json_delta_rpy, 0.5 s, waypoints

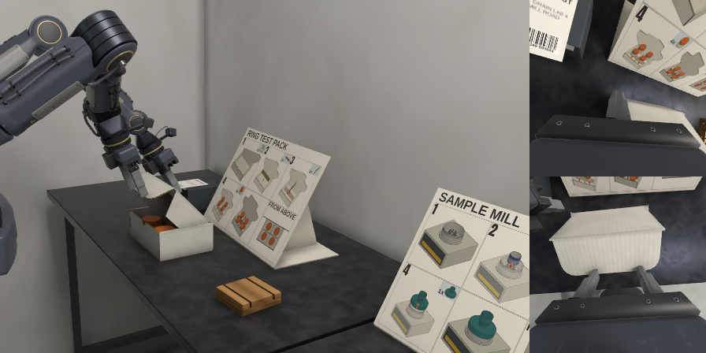R 475 -14 169, 34 0 -94, 0 -100 0, 69. L 641 120 105, 43 -22 -87, 14 -94 31, 0. Base. Camera -20 -1374 587, 52 81 -26, 84 -54 2

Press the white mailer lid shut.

{"right": {"position": {"x": 0.6, "y": 0.2, "z": -0.6}, "rotation": {"roll": 0.0, "pitch": -0.1, "yaw": 0.0}}, "left": {"position": {"x": -2.5, "y": -81.8, "z": 19.8}, "rotation": {"roll": -16.8, "pitch": 10.0, "yaw": -13.3}}, "base": {"forward": 0.0, "left": 0.2, "turn_left": 0.0}}
